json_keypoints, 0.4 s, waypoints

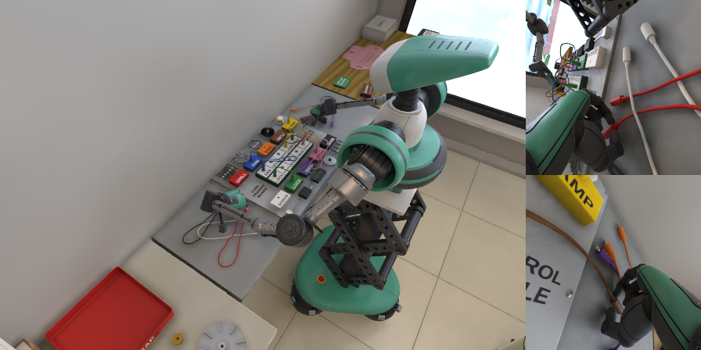R 432 -362 820, -13 -42 -90, 96 -29 0, 9, tips 18 30 106, 18 64 107, 6 44 66, -10 41 58, -22 40 54. L 447 341 825, 35 -24 -91, 58 82 0, 3, tips 17 -33 107, 18 -58 107, 6 -45 63, -10 -43 56, -22 -42 51. Base. Camera -98 951 1942, 37 -55 -75, -83 -56 0
{"right": {"points": [447.2, -310.7, 927.2, 417.7, -357.3, 819.7, 445.8, -366.0, 819.8], "thumb": [18.0, 29.8, 105.9], "index": [17.9, 64.5, 107.2], "middle": [6.2, 44.0, 66.5], "ring": [-10.1, 41.2, 58.4], "little": [-22.1, 40.2, 53.9]}, "left": {"points": [405.3, 369.7, 934.1, 453.7, 350.1, 825.4, 440.3, 331.1, 825.3], "thumb": [17.2, -33.2, 106.7], "index": [18.4, -57.8, 107.4], "middle": [6.3, -45.3, 62.8], "ring": [-10.5, -43.0, 56.0], "little": [-21.9, -42.0, 51.1]}, "base": [0.0, 0.0, 0.000]}

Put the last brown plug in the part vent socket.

{"right": {"points": [444.6, -318.9, 927.5, 417.2, -357.6, 816.2, 446.1, -366.6, 816.3], "thumb": [17.0, 28.9, 105.9], "index": [17.4, 64.9, 107.2], "middle": [6.2, 43.3, 73.6], "ring": [-10.0, 40.3, 64.8], "little": [-21.2, 38.7, 58.0]}, "left": {"points": [405.3, 369.6, 934.1, 452.7, 348.8, 825.4, 441.1, 332.3, 825.4], "thumb": [17.2, -38.2, 104.8], "index": [19.1, -53.1, 104.8], "middle": [6.3, -45.5, 62.8], "ring": [-10.8, -43.3, 55.6], "little": [-21.3, -41.5, 51.5]}, "base": [-0.2, -0.3, 0.000]}
